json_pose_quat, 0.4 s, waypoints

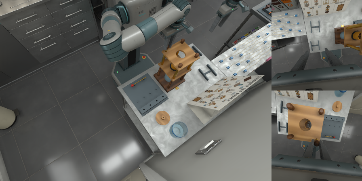R 427 -66 1179, 0 0 -100, 0 -100 0, 23. L 472 312 1164, 0 0 -100, 0 -100 0, 73. Base. Camera 805 -566 1901, -31 23 -92, 56 83 2
{"right": {"position": [0.427, -0.066, 1.179], "rotation": [0.000, 1.000, 0.000, -0.001], "gripper": 0.023}, "left": {"position": [0.472, 0.312, 1.164], "rotation": [0.000, -1.000, 0.000, 0.001], "gripper": 0.073}, "base": [0.000, 0.000, 0.000]}

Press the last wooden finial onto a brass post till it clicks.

{"right": {"position": [0.427, -0.065, 1.168], "rotation": [-0.002, 1.000, 0.001, -0.001], "gripper": 0.014}, "left": {"position": [0.472, 0.310, 1.165]}}
